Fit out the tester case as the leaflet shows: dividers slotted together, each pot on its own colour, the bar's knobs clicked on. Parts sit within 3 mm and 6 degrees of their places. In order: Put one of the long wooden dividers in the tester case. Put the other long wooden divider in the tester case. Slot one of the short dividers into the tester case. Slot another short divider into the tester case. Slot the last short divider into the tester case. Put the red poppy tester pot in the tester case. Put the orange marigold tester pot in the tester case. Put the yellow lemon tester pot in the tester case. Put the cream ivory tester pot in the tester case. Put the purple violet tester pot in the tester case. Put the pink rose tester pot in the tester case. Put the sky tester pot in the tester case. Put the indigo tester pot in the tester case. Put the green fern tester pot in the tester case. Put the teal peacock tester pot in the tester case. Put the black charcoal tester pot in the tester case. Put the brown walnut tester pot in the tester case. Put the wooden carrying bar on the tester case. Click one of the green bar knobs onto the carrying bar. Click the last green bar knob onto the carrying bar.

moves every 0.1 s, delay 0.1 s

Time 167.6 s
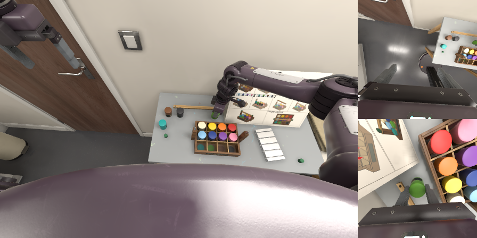C562 R552669348500600501462501408040e597570298 L417568324500600500600500501110e397493250 E500562

R497461480499503500500e513482496
R495465470499508500500e514482494
R493475461500512500500e513479494
R491484456500514500500e512479494
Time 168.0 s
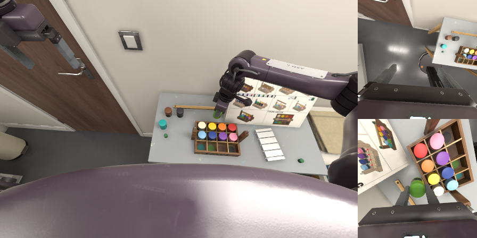C562 R550654339500600501454501411040e604562295 L417568324500600500600500501110e397493250 E500562

R491490453499514500500e510484494
R490492452499513500500e507490495
R490493452499513500500e506491496
R491495451499514500500e505493497
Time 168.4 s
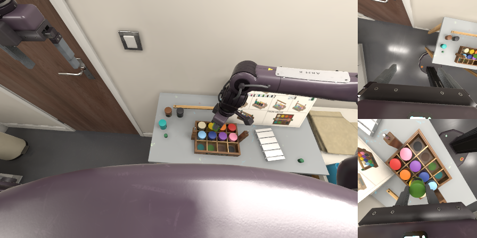C562 R545649318500600501437501423040e609555292 L417568324500600500600500501110e397493250 E500562

R492504459500512500500
R494520470500508500500
R497526482
R499521493
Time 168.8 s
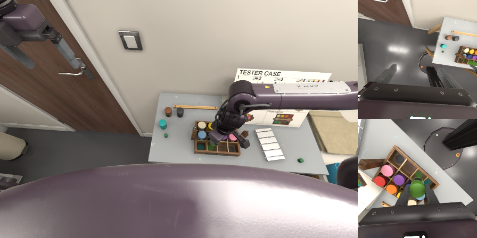C562 R542654303501600501426501433040e609556292 L417568324500600500600500501110e397493251 E500562

R500513499
R500506499
R500502499
R501500499500501500500
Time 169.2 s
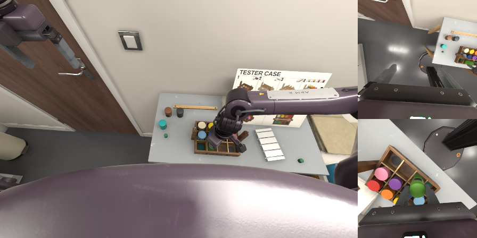C562 R542660302500600501426501433040e609560291 L417568324500600500600500501110e397493250 E500562

hold
R500499499
hold
R500504499
R500513500500500501500
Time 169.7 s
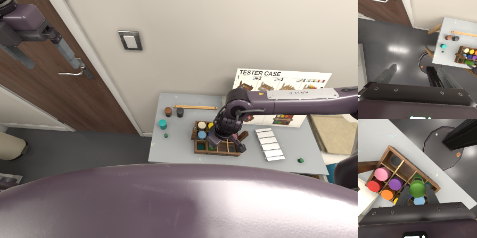C562 R542660302501600500425501434040e609560292 L417568324500600500600500501110e397493251 E500562

R500520500
R500523499
R500520499
R501514499e496505502
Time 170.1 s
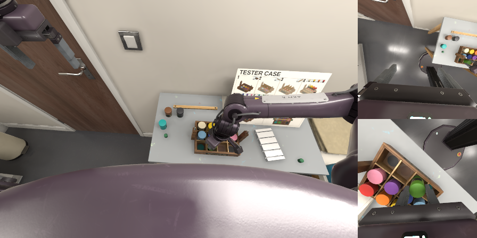C562 R542668302500600500425500434040e607564292 L417568324500600500600500501110e397493251 E500562

R501508499e498501502
R500503499
hold
hold
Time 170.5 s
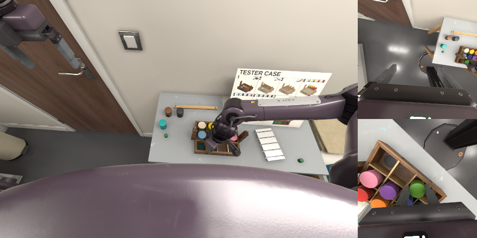C562 R542672302500600500425500434040e606566292 L417568324500600500600500501110e397493251 E500562

hold
R500499499500500500500
hold
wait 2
R501500499500500500516
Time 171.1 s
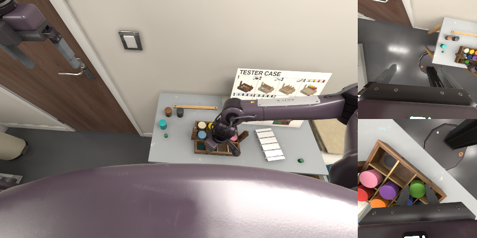C562 R542672302500600500425500434040e606566292 L417568324500600500600500501110e397493251 E500562

hold
hold
hold
hold
hold
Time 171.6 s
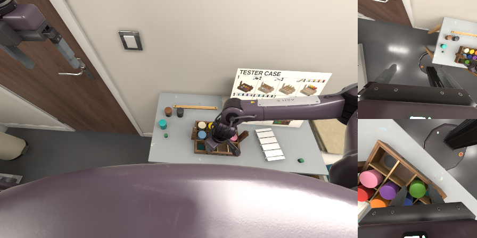C562 R542672302500600500425500434056e606566292 L417568324500600500600500501110e397493251 E500562

R500495499
R500485499
R498473500500500501500
R494462501
